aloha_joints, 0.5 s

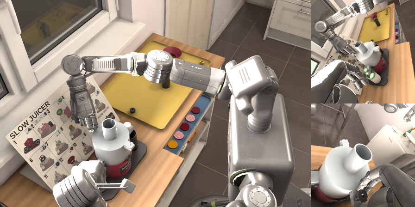R joints 106 8 -83 31 125 -102 -84, 584 -57 1021, 0 -1 -100, -45 89 -1, 19, tips 15 30 124, 24 64 125, 6 64 125, -10 40 62, -21 40 56. L joints 102 49 -48 82 114 -107 -31, 461 262 1153, 0 -1 -100, -20 98 -1, 32, tips 15 -23 124, 24 -70 125, 6 -70 125, -10 -40 66, -22 -39 59. Torso joints 221. Base. Camera 261 667 1957, 9 -67 -74, -99 -13 0
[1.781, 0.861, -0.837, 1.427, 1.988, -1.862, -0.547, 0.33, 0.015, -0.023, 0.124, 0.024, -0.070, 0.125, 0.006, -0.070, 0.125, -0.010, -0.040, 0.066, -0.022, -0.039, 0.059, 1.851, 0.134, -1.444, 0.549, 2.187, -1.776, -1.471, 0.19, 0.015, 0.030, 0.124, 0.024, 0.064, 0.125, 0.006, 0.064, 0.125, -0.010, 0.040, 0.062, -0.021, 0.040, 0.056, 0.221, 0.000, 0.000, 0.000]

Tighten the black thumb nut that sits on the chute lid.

[1.781, 0.862, -0.836, 1.428, 1.989, -1.862, -0.547, 0.33, 0.015, -0.023, 0.124, 0.024, -0.070, 0.125, 0.006, -0.070, 0.125, -0.010, -0.040, 0.066, -0.021, -0.039, 0.059, 1.900, 0.470, -1.545, 1.218, 2.035, -1.194, -0.543, 0.04, 0.019, 0.056, 0.114, 0.022, 0.051, 0.121, 0.006, 0.051, 0.119, -0.010, 0.041, 0.057, -0.021, 0.041, 0.052, 0.221, 0.000, 0.000, 0.000]
